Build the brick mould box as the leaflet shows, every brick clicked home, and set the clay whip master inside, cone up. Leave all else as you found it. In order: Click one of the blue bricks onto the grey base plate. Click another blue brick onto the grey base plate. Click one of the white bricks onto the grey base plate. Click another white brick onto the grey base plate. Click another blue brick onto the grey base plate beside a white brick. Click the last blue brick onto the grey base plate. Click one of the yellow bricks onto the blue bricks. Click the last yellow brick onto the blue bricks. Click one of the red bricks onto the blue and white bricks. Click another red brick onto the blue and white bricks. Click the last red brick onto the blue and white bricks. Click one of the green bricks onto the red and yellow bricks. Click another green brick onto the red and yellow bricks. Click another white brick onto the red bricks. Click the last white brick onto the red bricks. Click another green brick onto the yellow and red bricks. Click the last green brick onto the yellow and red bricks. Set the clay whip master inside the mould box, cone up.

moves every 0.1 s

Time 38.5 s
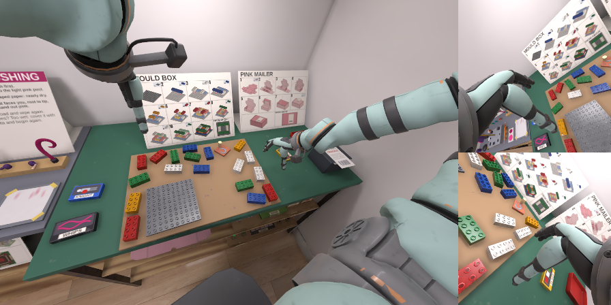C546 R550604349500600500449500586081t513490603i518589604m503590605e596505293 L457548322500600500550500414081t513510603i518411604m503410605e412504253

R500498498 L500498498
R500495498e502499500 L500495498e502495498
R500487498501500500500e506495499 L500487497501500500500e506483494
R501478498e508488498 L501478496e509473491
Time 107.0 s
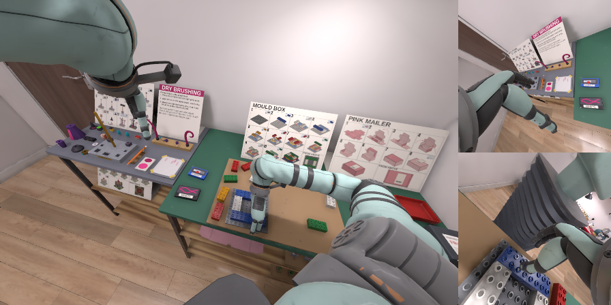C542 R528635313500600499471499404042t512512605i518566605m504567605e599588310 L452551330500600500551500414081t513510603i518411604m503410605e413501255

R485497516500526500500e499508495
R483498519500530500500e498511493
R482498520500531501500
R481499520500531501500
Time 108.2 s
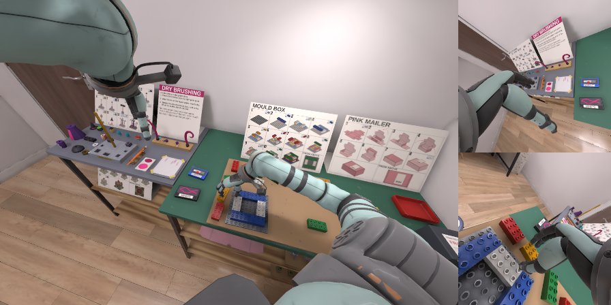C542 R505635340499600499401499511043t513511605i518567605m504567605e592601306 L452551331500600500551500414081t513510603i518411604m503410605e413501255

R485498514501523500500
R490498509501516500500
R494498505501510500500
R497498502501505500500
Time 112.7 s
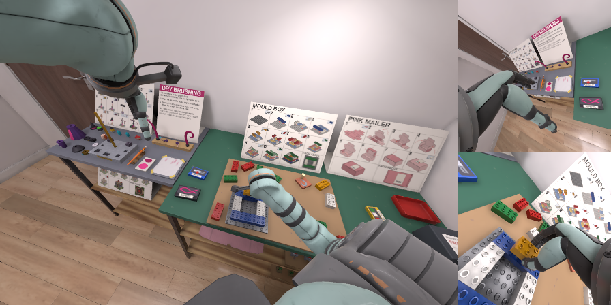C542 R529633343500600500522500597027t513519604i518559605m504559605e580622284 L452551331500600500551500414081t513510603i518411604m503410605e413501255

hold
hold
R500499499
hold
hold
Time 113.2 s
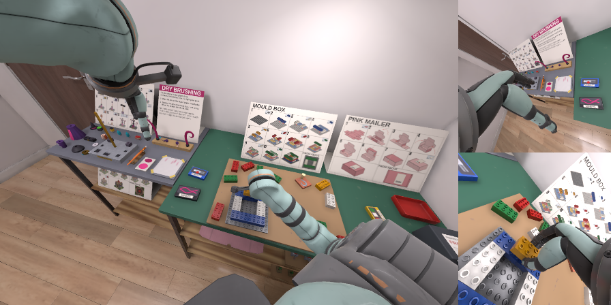C542 R529634343500600500522500598027t513519604i518559605m504559605e580622284 L452551331500600500551500414081t513510603i518411604m503410605e413501255

hold
R500502498501501500500
R500505498501502500500
R500505499
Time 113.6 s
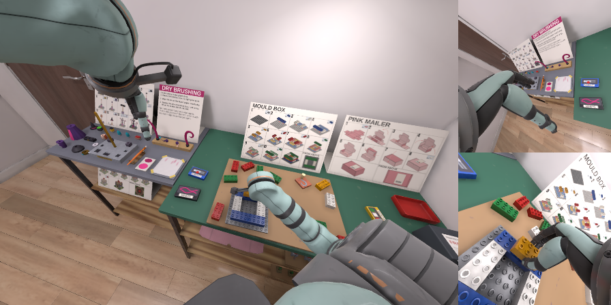C542 R529636343500600500524500597027t513519604i518559605m504559605e581622283 L452551331500600500551500414081t513510603i518411604m503410605e413501255

R499503499
R499502499
R500501499
R500500499
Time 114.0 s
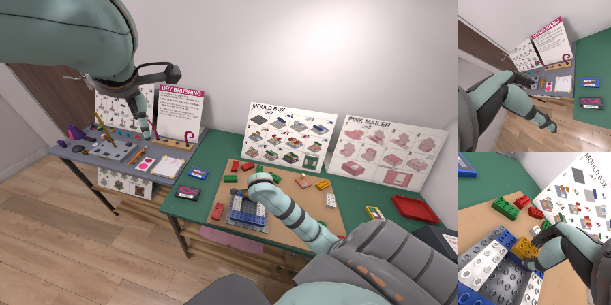C542 R529637343500600501524499597027t513519604i518558605m504559605e581622283 L452551331500600500551500414081t513510603i518411604m503410605e413501255

hold
R500500499
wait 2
R500501499t502520495i499487497m500494498
Rt503530489i499480493m500490496
R500502499t504532487i499479492m500489496
R500503499
R500505499
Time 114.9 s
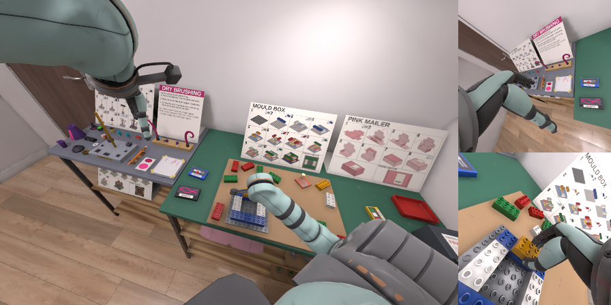C542 R529637344500600501524499597025t512520604i517558605m503559605e582622283 L452551331500600500551500414081t513510603i518411604m503410605e413501255

R500508499t504531488
R500510499
R500512499499500500500
R501511499
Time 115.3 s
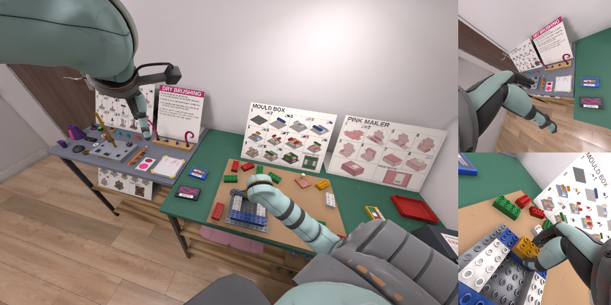C542 R529639344500600501524499597025t512520604i517557605m503558604e583621284 L452551331500600500551500414081t513510603i518411604m503410605e413502256

R501512499
hold
hold
hold
R500504499t502517496i500489498m500495499
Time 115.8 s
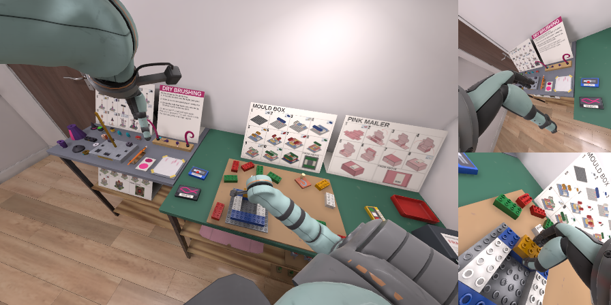C542 R529639344500600501524499597025t512520604i516557605m503558604e583621284 L452551331500600500551500414081t513510603i518411604m503410605e413502256

R500501499t499500500i500499500m500499500
R500500499t500499500i500501500m500501500e501499501
R500498498t500499500i500501500m500501500e501499502
R500492498t500499500i500502500m500502500
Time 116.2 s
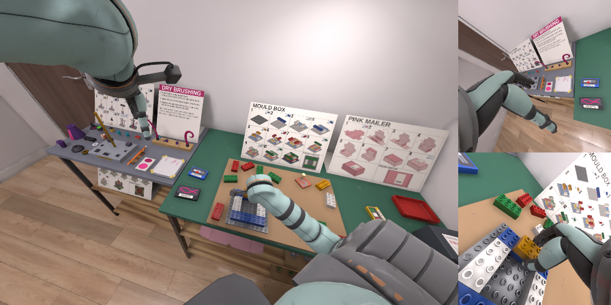C542 R529639343500600500524500597030t512517604i516559605m503560605e583621283 L452551331500600500551500414081t513510603i518411604m503410605e413501255

R500486498t500498500i500503500m500503500
R499483498t501492499i500508500m500508500
R501483499t501494500i501507500m500506500
R511484502500497500500t501496500i501504500
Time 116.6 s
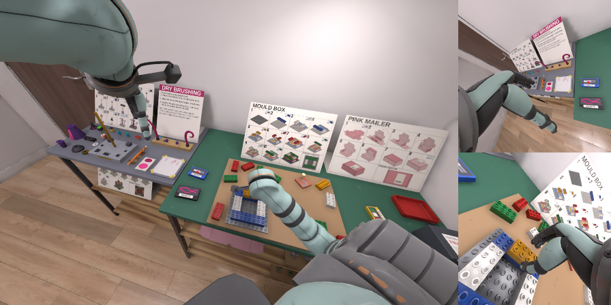C542 R530632343500600500523500597043t512511604i517566605m503566605e579623283 L452551331500600500551500414081t513510603i518411604m503410605e413501255

R523487504500494500500e528484502
R537492507500492500500t500501500
R547497509500490500500
R551499509500488500500
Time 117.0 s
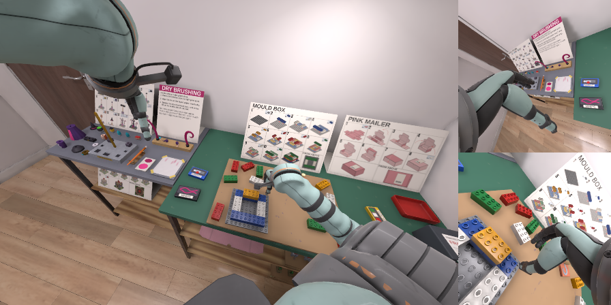C542 R547630347500600500510500600043t513511604i517567605m503567605e597612281 L452551331500600500551500414081t513510603i518411604m503410605e413501255

R553498510500487500500
R553498511501487500500
R553498511501488500500e523476474
R554498511501488500500e517479478
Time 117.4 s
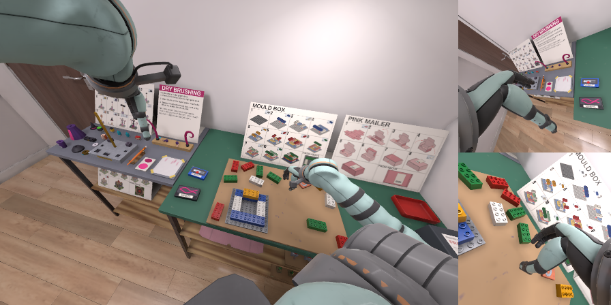C542 R570630352499600499490501600043t513512604i517567605m503567605e613598269 L452551331500600500551500414081t513510603i518411604m503410605e412501255

R554499511501487500500e514480484
R554499511501487499500e511482490
R554499511501487499500e508486496
R554498511500487499500e505489502
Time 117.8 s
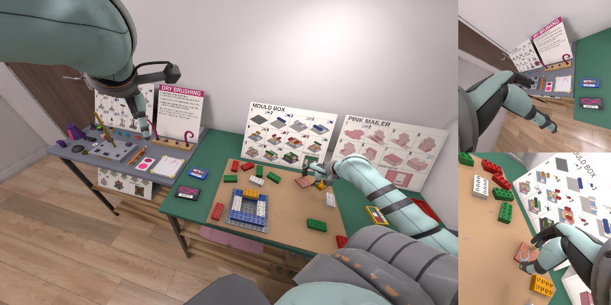C542 R595630357499600500471500596043t513512604i517567605m503567605e618590264 L452551331500600500551500414081t513510603i518411604m503410605e412501255

R552498510500488499500
R546499509501489499500
R538501507501491499500
R527507504500493499500
